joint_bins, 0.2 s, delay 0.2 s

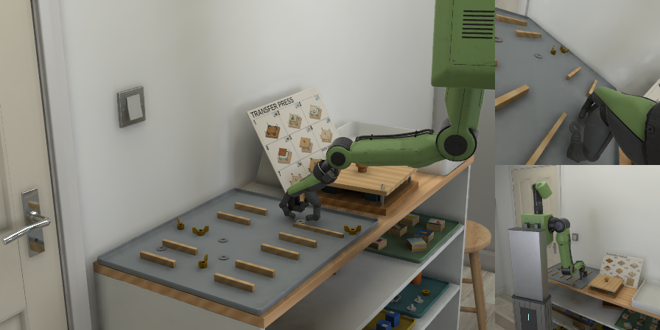R joints -2 6 85 -47 10, 472 -210 8, 0 0 -100, 99 -13 0, 17, tips 16 25 106, 17 70 108, 6 43 74, -10 40 66. Torso joints 911. Base. Camera -29 1543 766, 33 -89 -31, -94 -34 -2

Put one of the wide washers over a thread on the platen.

129 128 123 132 128 46 128 128 128 128 128 128 128 128 128 128 128 128 128 128 128 128
